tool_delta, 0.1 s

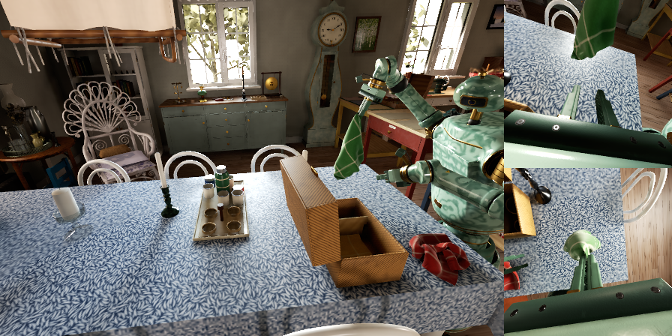R 502 276 1110, -31 95 7, -20 -14 97, 2. L 534 489 875, -20 53 82, 97 1 23, 28. Base. Camera 683, -1 44 90, 100 3 0

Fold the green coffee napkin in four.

R501501502499498514498 L500500500 B500500500
